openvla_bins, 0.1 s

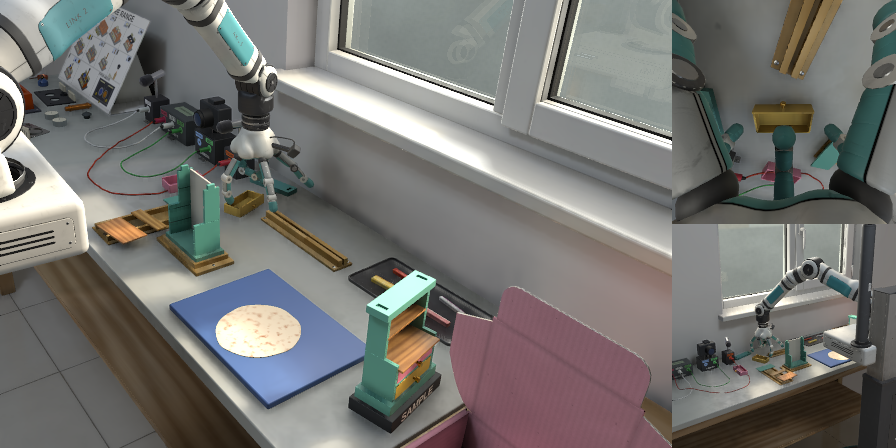R -179 -75 1464, -7 88 47, -99 0 -14, 123, tips 0 -121 126, 111 -36 130, 39 53 146, 13 -17 94, -63 -21 147. Base. Camera 1461, 7 -88 -47

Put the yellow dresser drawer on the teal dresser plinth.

128 130 129 128 128 128 195 128 128 128 128 128 128 128 128 128 128 128 128 128 128 128 128 128 128
